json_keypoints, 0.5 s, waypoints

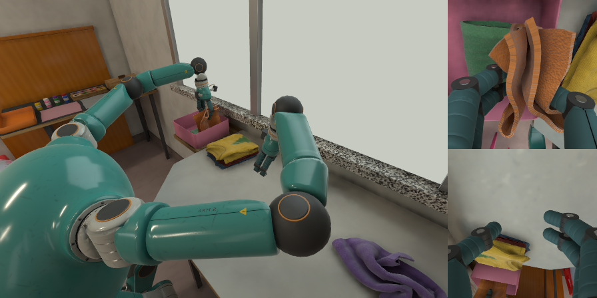R 558 -208 134, 10 32 -94, -98 -15 -15, 49, tips 0 -34 145, 12 33 147, -12 33 147. L 651 252 124, 0 -8 -100, 0 -100 8, 6, tips 0 12 144, 12 -12 146, -12 -12 146. Base. Camera 104 -586 598, 50 66 -56, 77 -64 -8
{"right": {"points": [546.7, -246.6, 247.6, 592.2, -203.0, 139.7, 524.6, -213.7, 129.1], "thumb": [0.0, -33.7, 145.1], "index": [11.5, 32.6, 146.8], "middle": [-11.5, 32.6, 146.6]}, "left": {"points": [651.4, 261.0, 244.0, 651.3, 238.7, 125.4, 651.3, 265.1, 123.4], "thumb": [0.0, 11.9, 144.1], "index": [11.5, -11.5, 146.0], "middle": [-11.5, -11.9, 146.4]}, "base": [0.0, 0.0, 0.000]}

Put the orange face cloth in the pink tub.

{"right": {"points": [546.6, -246.7, 247.5, 592.3, -203.1, 139.7, 524.2, -213.8, 129.0], "thumb": [0.0, -34.0, 145.1], "index": [11.5, 32.1, 146.8], "middle": [-11.5, 32.1, 146.7]}, "left": {"points": [650.5, 306.3, 203.2, 650.4, 267.7, 89.2, 650.4, 287.1, 84.3], "thumb": [0.0, 3.7, 140.3], "index": [11.5, -3.4, 142.8], "middle": [-11.5, -4.3, 143.6]}, "base": [0.0, -0.2, 0.000]}
